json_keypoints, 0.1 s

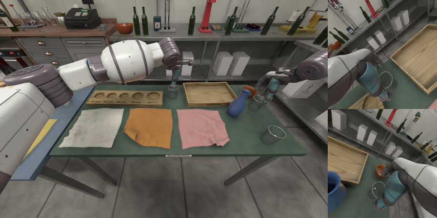R 744 -544 931, 1 1 -100, 97 -24 0, 94, tips 22 0 153, 34 114 155, 9 114 154. L 851 -63 928, -1 -1 -100, -98 18 0, 95, tips 22 2 153, 34 -114 155, 9 -114 154. Base. Head 0 46. Camera 233 0 1334, 70 0 -72, 0 -100 0
{"right": {"points": [743.3, -545.1, 1050.6, 688.7, -530.2, 930.4, 799.1, -557.7, 930.7], "thumb": [21.6, -0.1, 153.3], "index": [33.8, 114.1, 154.6], "middle": [9.0, 114.2, 154.5]}, "left": {"points": [851.4, -61.9, 1047.7, 794.0, -52.3, 927.9, 907.5, -73.5, 927.5], "thumb": [21.7, 1.6, 153.4], "index": [33.7, -114.1, 154.9], "middle": [8.8, -114.4, 154.4]}, "base": [0.0, 0.0, 0.000], "head": [0.001, 0.801]}

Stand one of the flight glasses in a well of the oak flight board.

{"right": {"points": [743.3, -545.2, 1050.8, 693.8, -531.6, 930.6, 794.2, -556.6, 930.9], "thumb": [21.6, 9.9, 154.3], "index": [33.8, 108.1, 155.6], "middle": [9.0, 108.2, 154.5]}, "left": {"points": [852.4, -61.9, 1046.7, 796.4, -52.5, 926.9, 907.1, -73.2, 926.5], "thumb": [21.7, -0.6, 153.2], "index": [33.7, -113.1, 154.9], "middle": [8.8, -112.4, 154.4]}, "base": [-0.2, 0.0, 0.000]}
